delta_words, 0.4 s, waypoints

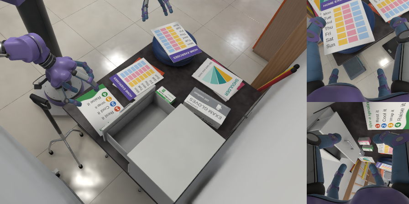R -206 875 550, 57 82 -7, 26 -10 96, 114, tips 0 -69 179, 65 0 179, 0 65 179, -65 0 179. L 126 1052 1254, 31 67 -68, -62 -40 -67, 195, tips 0 110 179, 110 0 179, 0 -110 179, -110 0 179. Camera 1949, 9 86 50, 100 -10 0

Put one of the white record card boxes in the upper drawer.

R right 49 down 41 away 23 tipnear 7 ccw 10 tipright 13 close 19t500512499i486500498m500486498r514500498 L right 0
